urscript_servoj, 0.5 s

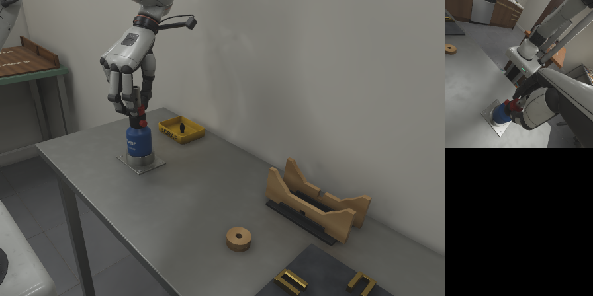R joints -24 37 69 -53 144 129, 536 201 168, 0 -1 -100, -95 -31 0, 29, tips 20 40 177, 34 90 178, 9 91 178, -14 60 80, -31 60 72. Torso joints 516. Base. Camera 103 -529 525, 63 60 -50, 71 -70 5
servoj([-0.4163, 0.6449, 1.2055, -0.9332, 2.5106, 2.2578])
rq_move(200)
set_thumb([0.020, 0.040, 0.177])
set_index([0.034, 0.090, 0.178])
set_middle([0.009, 0.091, 0.178])
set_ring([-0.014, 0.060, 0.080])
set_little([-0.031, 0.060, 0.072])
set_torso([0.516])
set_base([0.000, 0.000, 0.0000])

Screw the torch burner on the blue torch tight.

servoj([-0.5484, 0.5498, 1.3551, -1.1165, 2.3012, 1.8637])
rq_move(180)
set_thumb([0.020, 0.034, 0.177])
set_index([0.034, 0.097, 0.178])
set_middle([0.009, 0.098, 0.177])
set_ring([-0.014, 0.058, 0.081])
set_little([-0.031, 0.060, 0.074])
set_base([0.000, 0.000, 0.0001])
